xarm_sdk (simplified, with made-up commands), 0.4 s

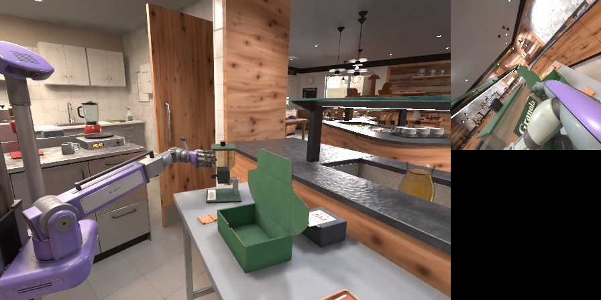R 685 126 221, 96 -27 1, -27 -96 2, 93, tips 17 -13 122, 22 110 115, 5 108 122, -12 110 116, -28 100 99. Base. Camera 343 -913 482, 35 91 -21, 93 -36 -1
arm.set_servo_cartesian([684.8, 125.8, 221.1, 56.4, -88.7, 108.0])
arm.set_gripper_position(850)
arm.move_thumb(17.2, -13.1, 121.5)
arm.move_index(21.8, 109.8, 114.8)
arm.move_middle(4.7, 108.4, 122.3)
arm.move_ring(-12.0, 110.3, 116.2)
arm.move_little(-28.1, 100.3, 99.1)
base.move(0.0, 0.0, 0.0)

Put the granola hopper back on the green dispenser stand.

arm.set_servo_cartesian([678.3, 126.9, 221.7, 54.2, -88.4, 110.1])
arm.move_thumb(17.0, -16.3, 119.4)
arm.move_index(21.8, 113.5, 112.6)
arm.move_middle(4.7, 112.1, 120.1)
arm.move_ring(-12.0, 114.2, 113.0)
arm.move_little(-28.1, 103.9, 96.7)
base.move(0.2, 0.1, 0.0)
